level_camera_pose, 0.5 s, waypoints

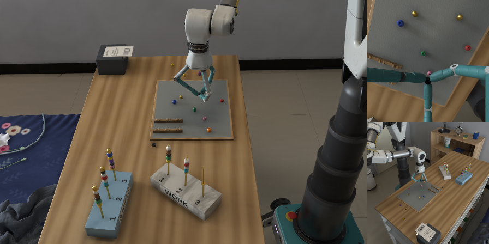R 28 851 1074, 1 100 0, 99 -1 -16, 8, tips 0 -10 167, 9 5 167, -9 5 167. Base. Camera 1729, -2 66 75, 100 4 0
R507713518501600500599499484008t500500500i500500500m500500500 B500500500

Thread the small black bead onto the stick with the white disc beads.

R502704485501600500599499484000t500502499i497499498m503498498
